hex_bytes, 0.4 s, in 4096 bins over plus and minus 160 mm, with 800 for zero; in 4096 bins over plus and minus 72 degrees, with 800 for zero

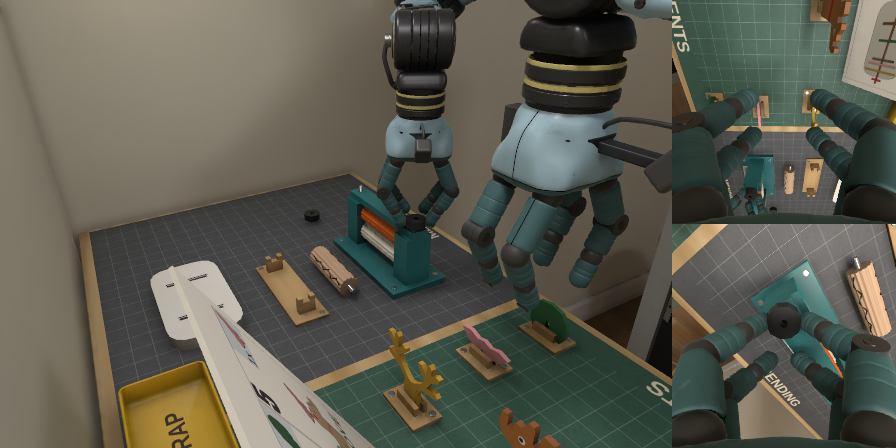R 99 302 612, 0 100 0, -100 0 8, 22, tips 18 -19 131, 19 19 131, -19 13 130, -19 -13 130. L 152 220 333, 0 100 0, -89 0 -46, 39, tips 18 28 131, 19 -27 131, -19 -28 131, -19 28 131. Base. Camera 411, -1 46 89, 100 3 0

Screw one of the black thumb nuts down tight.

8587418057FD7FFD9BF0F7FF8137F98007E07F48007E47F58008167F5800800800800800800A5E800800800800800800800800800800800800800800800
